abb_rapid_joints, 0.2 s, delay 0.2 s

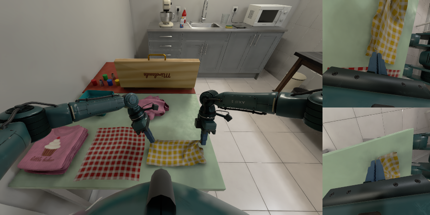R joints 82 35 -108 82 -76 83 -45, 426 -194 839, -39 1 -92, -92 1 39, 2. L joints 71 26 -93 77 110 -71 -43, 437 44 841, -36 -42 -83, -92 1 39, 2. Torso joints 416. Base. Head 0 43. Camera 112 0 1349, 73 0 -68, 0 -100 0
T_ROB_R: MoveAbsJ [82.2,34.9,-108.1,82.0,-75.7,82.6,-45.1], vmax, fine, tool0;
T_ROB_R: g_MoveTo 1.9;
T_ROB_L: MoveAbsJ [70.7,26.5,-92.6,76.6,110.4,-71.0,-43.4], vmax, fine, tool0;
T_ROB_L: g_MoveTo 1.7;
Set_torso [415.8];
Set_base [0.0,0.0,0.0];
Set_head [-0.1,43.1];

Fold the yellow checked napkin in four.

T_ROB_R: MoveAbsJ [79.2,30.8,-108.0,72.8,-73.5,84.9,-50.2], vmax, fine, tool0;
T_ROB_R: g_MoveTo 3.4;
T_ROB_L: MoveAbsJ [68.6,22.3,-92.0,67.1,112.8,-74.7,-48.1], vmax, fine, tool0;
T_ROB_L: g_MoveTo 3.3;
